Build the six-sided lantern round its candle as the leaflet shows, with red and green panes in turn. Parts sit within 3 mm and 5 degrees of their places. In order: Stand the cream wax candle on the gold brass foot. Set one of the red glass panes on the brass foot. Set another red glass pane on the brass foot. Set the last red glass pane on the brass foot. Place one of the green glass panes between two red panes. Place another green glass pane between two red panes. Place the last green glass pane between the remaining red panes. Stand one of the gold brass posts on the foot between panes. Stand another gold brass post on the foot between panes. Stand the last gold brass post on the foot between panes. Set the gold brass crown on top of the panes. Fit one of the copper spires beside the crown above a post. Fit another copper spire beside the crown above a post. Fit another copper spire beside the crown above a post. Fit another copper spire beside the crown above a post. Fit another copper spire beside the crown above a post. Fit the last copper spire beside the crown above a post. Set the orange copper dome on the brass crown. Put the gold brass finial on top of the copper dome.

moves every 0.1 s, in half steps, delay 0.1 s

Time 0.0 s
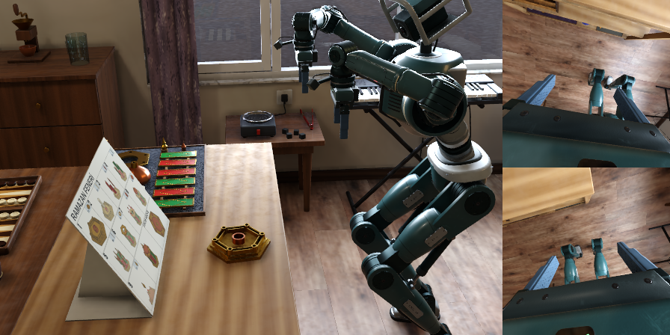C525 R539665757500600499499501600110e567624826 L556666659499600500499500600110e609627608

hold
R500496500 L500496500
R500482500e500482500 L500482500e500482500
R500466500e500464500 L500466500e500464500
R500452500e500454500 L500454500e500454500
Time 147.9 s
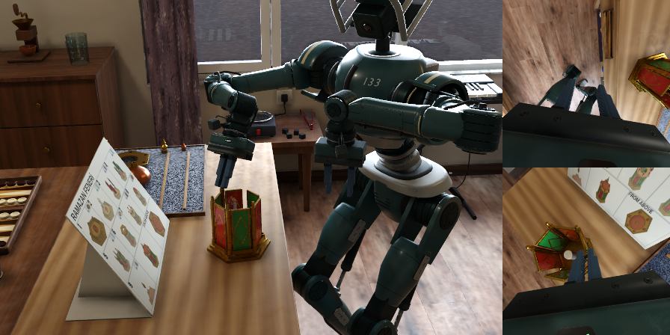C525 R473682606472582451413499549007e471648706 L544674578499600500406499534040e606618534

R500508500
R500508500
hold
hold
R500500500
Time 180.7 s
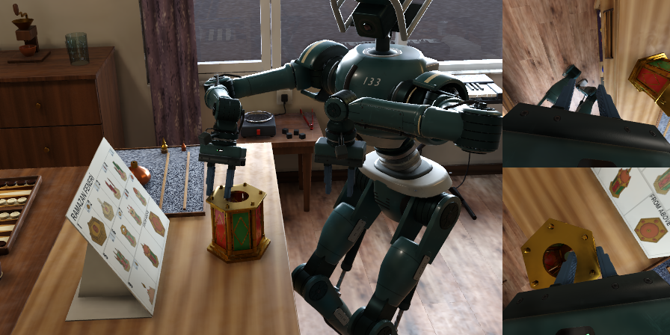C525 R471685600486591461406500534037e471647695 L544674578499600500406499534040e606618534

hold
R500500500
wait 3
R500500500500500500512
hold
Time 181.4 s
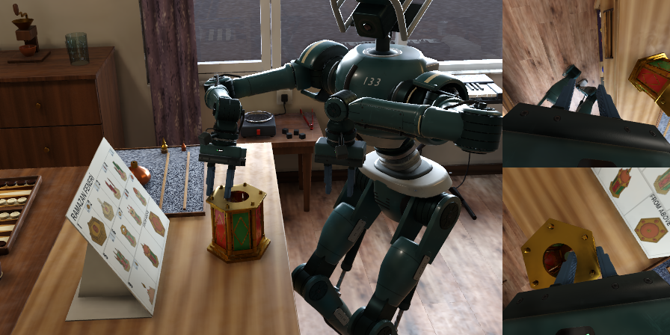C525 R471685600486591462406500534037e471647695 L544674578499600500406499534040e606618534

hold
hold
R500494500
R500480500
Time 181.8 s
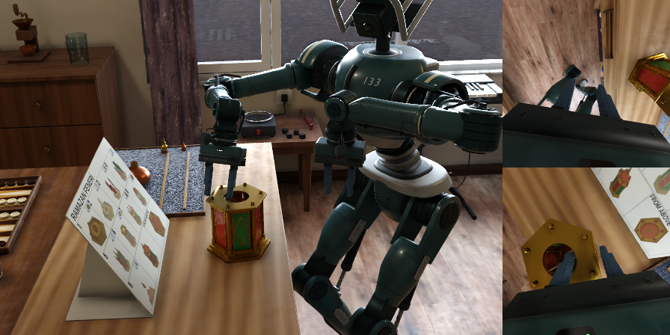C525 R471685600486591462406500534049e471647695 L544674578499600500406499534040e606618534

R499464502
R495454506501502498500
R480450520501508498483
R454444543500518500500
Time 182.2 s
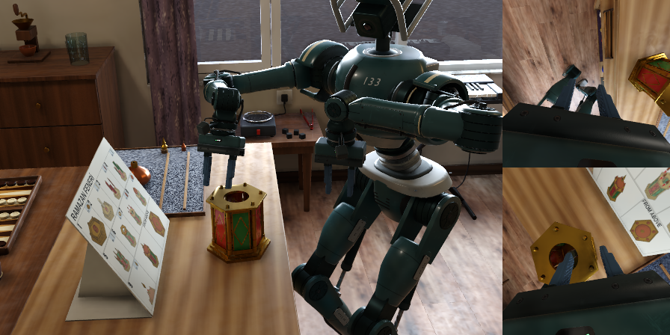C525 R471677601486591462406500535049e471644695 L544674578499600500406499534040e606618534

R433446567500526500500
R420456580499532502500
R414472585500538500500
R410488590500542500500
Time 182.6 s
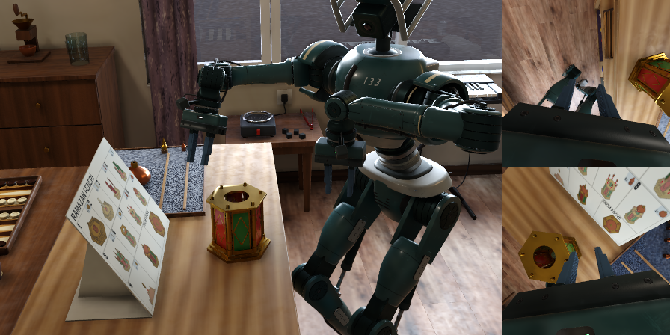C525 R454666618477591466418500557032e470638708 L544674578499600500406499534040e606618534

R409504591500544500500
R409522591502546501500
R411536588500546503500
R416550585499544502500
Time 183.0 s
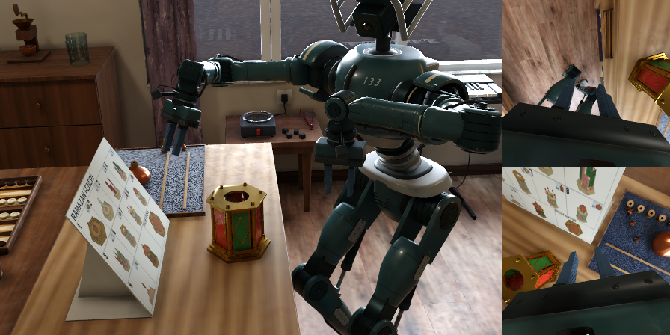C525 R436669636468591475438500578032e471638718 L544674578499600500406499534040e606618534

R422560581500540500500
R426568579500536500500
R429576574500532503500
R433584570500528503500
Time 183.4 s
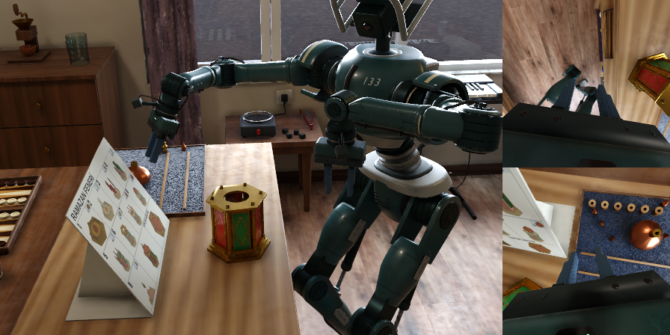C525 R420682653461591484463500593032e474643728 L544674578499600500406499534040e606618534

R441586563500522500500
R452580552500518500500
R467570535500514503500
R485556516
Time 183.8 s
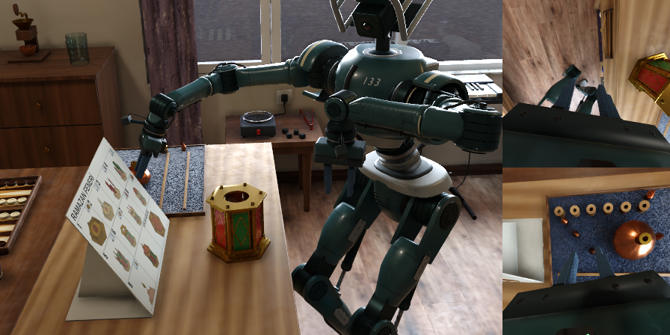C525 R408700666459591491479500598032e475648731 L544674578499600500406499534040e606618534

R495536504500502500500
R498516499
hold
hold
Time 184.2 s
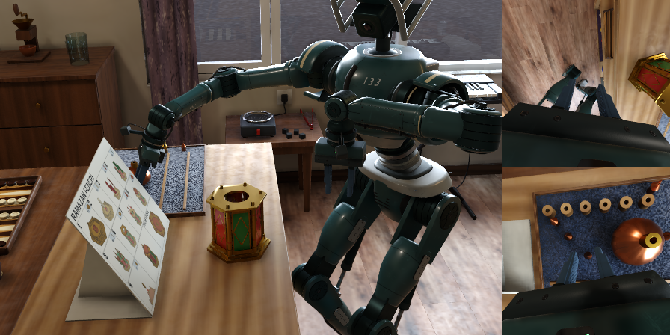C525 R407706667459591492480500598032e476651731 L544674578499600500406499534040e606618534

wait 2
R500518500
R501536498500500500494
R503544500
R500538500
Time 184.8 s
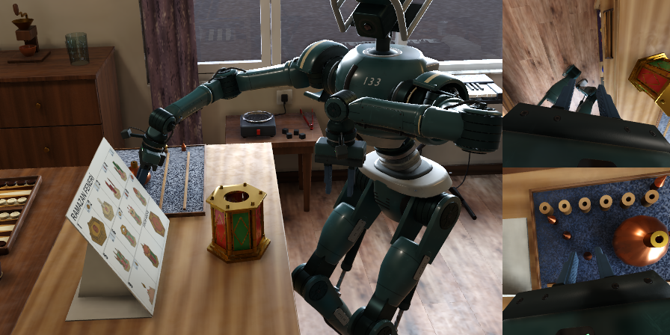C525 R407710667459591492480500598031e476652730 L544674578499600500406499534040e606618534

R500522500
hold
hold
R502500501500500500474
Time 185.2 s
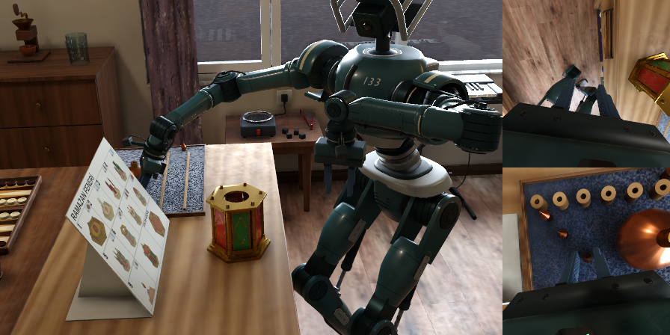C525 R407715667459591492480500598026e476654729 L544674578499600500406499534040e606618534

hold
hold
hold
hold
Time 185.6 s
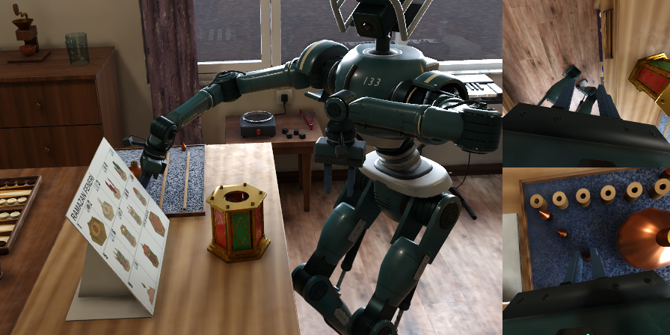C525 R407715667459591492480500598017e476654730 L544674578499600500406499534040e606618534

hold
R500482500
R500462497
R508444486500498500500
R520432475500494500500
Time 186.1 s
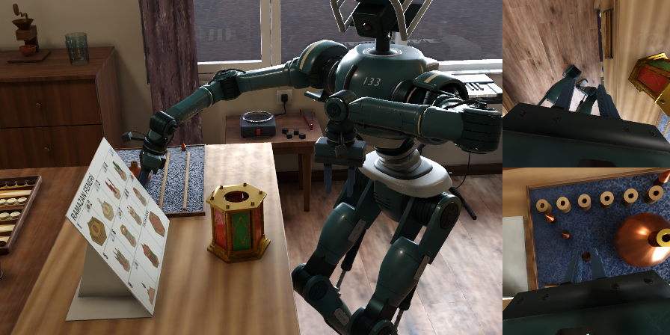C525 R407710667459591492480500598017e476653730 L544674578499600500406499534040e606618534

R534420460500490500500
R543410448500488500500
R551408438500486500500
R553412435501484498500
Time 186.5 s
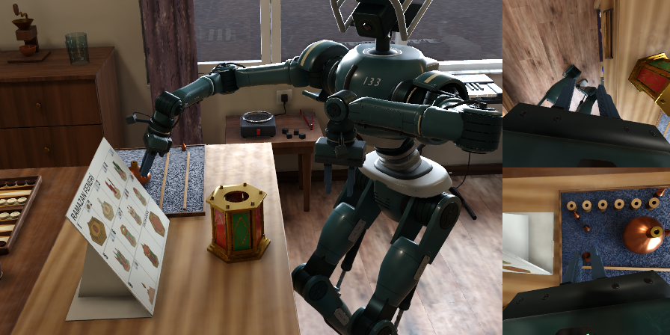C525 R415692657459590488473500596017e475648729 L544674578499600500406499534040e606618534

R555420429501482498500
R558424426500480500500
R563430422500476500500
R567436420500474500500
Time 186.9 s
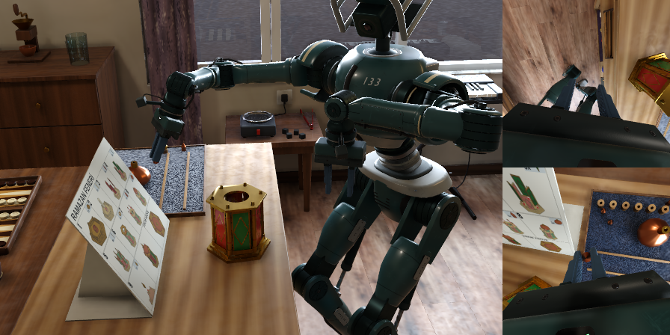C525 R427675642461591483459500591017e472642722 L544674578499600500406499534040e606618534

R569444414500472500500
R570450413500470500500
R573460410498470499500
R576468409498470499500
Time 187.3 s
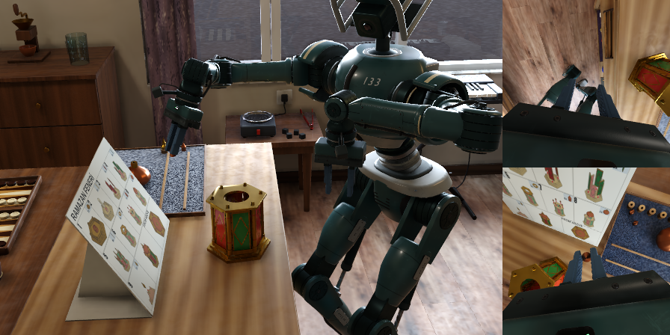C525 R442663623466591475441499581017e470637709 L544674578499600500406499534040e606618534

R578480406500468500500
R579490405500468500500
R578506406500472500500
R578520409500474500500
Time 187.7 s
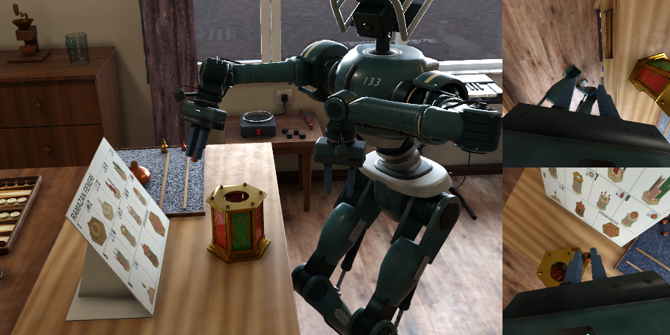C525 R459659602473591468424500565017e471634693 L544674578499600500406499534040e606618534

R573536413500476500500
R567546420498480499500
R552548439498486499500
R535546461500490500500
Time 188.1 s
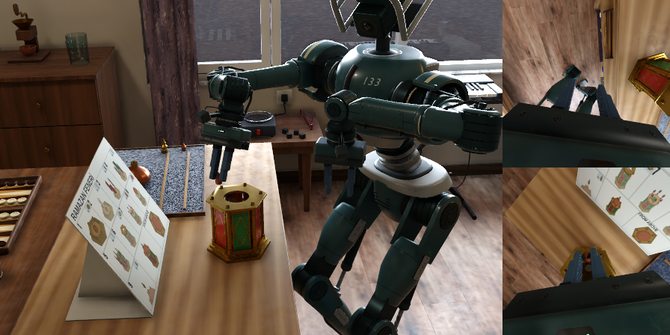C525 R474668584478591465414500552017e475636677 L544674578499600500406499534040e606618534

R518542481
R505534494
R500520500
hold
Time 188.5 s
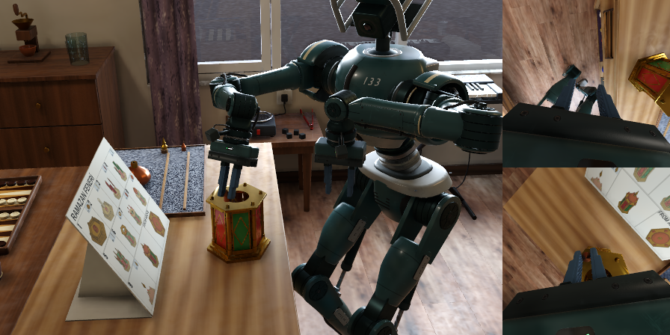C525 R477676580479591464413500549017e477640673 L544674578499600500406499534040e606618534

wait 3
R500502500
R502504501
R502508501
R502510501
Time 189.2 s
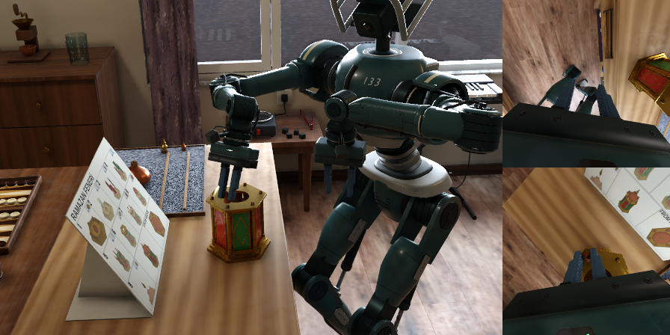C525 R477677581479591464413500549017e477641673 L544674578499600500406499534040e606618534

R500512500
R500512500
R500510500
R500510500
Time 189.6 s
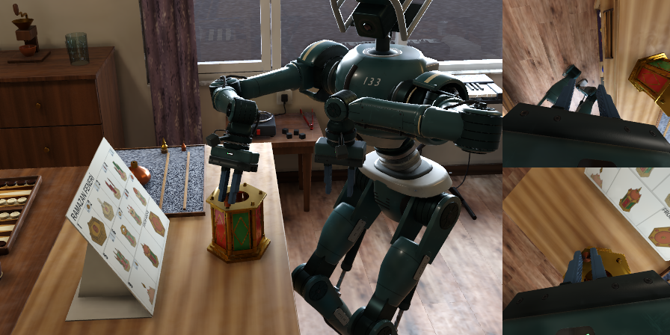C525 R477679581479591464413500549017e477642673 L544674578499600500406499534040e606618534

R500510500
R500510500
R500508500
hold
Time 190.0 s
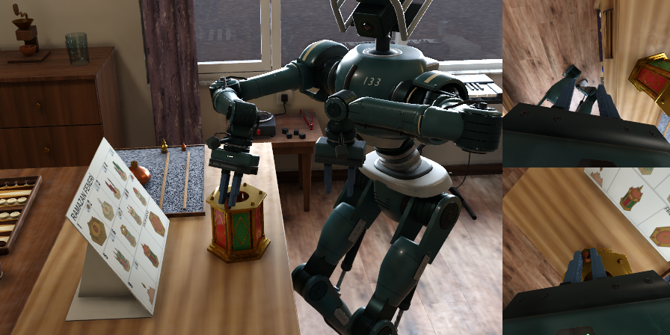C525 R477680581479591464413500549017e477643674 L544674578499600500406499534040e606618534

R500500500500500500500
hold
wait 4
R500500500500500500514
hold
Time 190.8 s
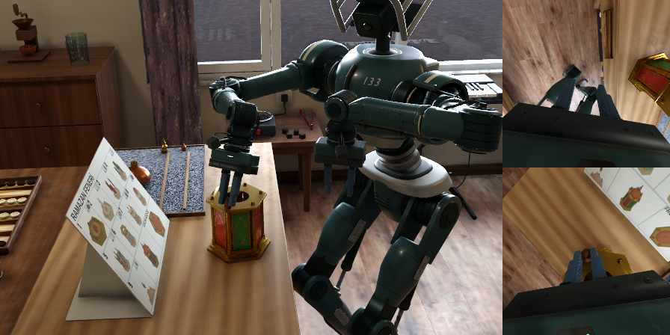C525 R477680581479591464413500549022e477643674 L544674578499600500406499534040e606618534

hold
hold
hold
R500486500
R500466500
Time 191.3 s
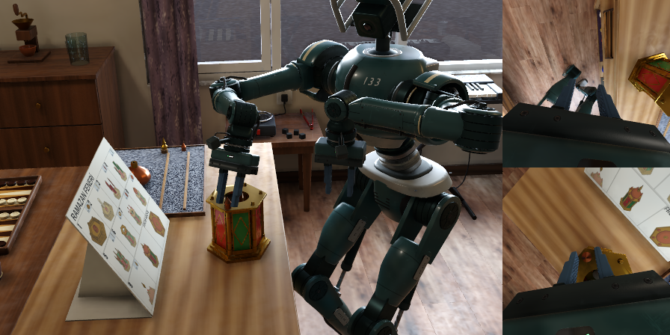C525 R477680581479591464413500549031e477643674 L544674578499600500406499534040e606618534

R500456503
R498458509
R493466538500504500500
R489480573500508500500
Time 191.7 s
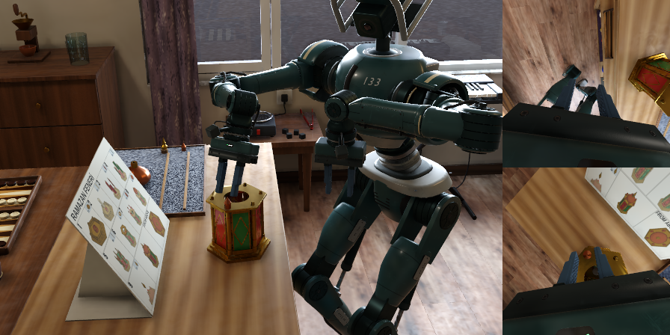C525 R477672581479591463413500549031e477639674 L544674578499600500406499534040e606618534

R481498602500512500500
R476512616501514498500
R468520619501516498500
R459524620501518498500
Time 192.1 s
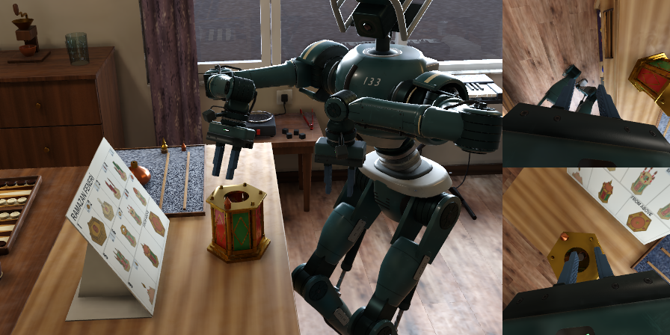C525 R474671601476591465417500556031e471639691 L544674578499600500406499534040e606618534

R449528618500522500500
R440530610500524500500
R427532600501526498500
R418534593501526498500
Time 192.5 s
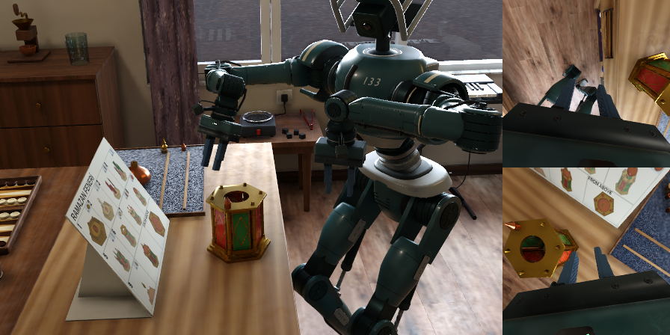C525 R464676626471590468427500568031e471642716 L544674578499600500406499534040e606618534

R409538584500526500500
R402538573502526501500
R395538560503526500500
R389538548500524500500
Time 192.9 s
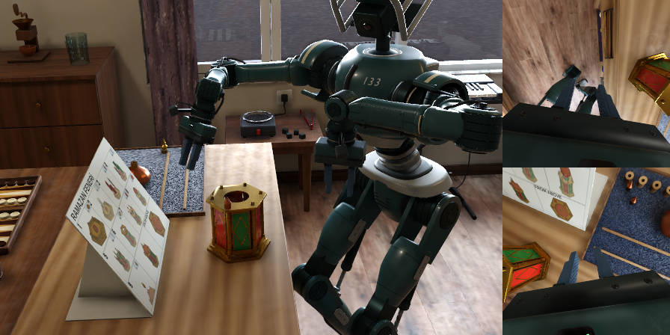C525 R445684644466591475441500581031e475644732 L544674578499600500406499534040e606618534

R385540537500520500500
R382540527500518500500
R382540517500516503500
R385542512500514503500
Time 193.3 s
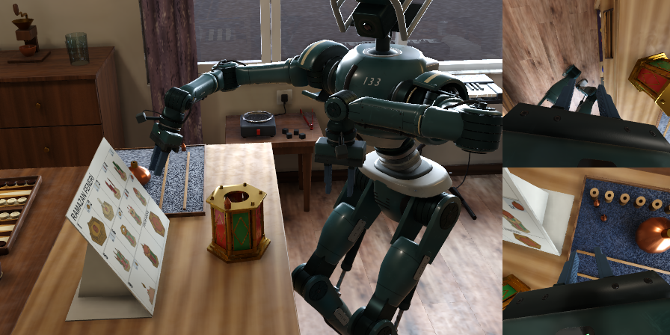C525 R420692654463591481455501589031e475646730 L544674578499600500406499534040e606618534

R401542507499512502500
R423540501499508502500
R454538497
R481536495502502501500
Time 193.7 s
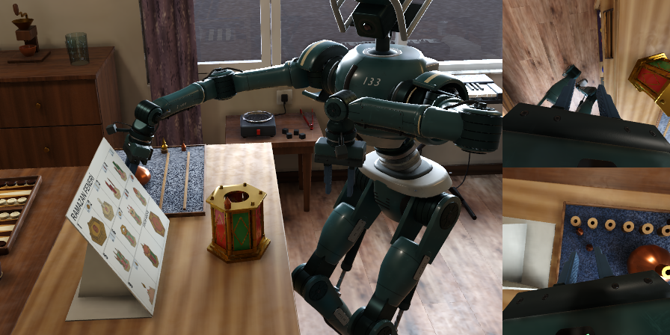C525 R399702656461591484463501593031e472650719 L544674578499600500406499534040e606618534

R497524498
hold
hold
hold
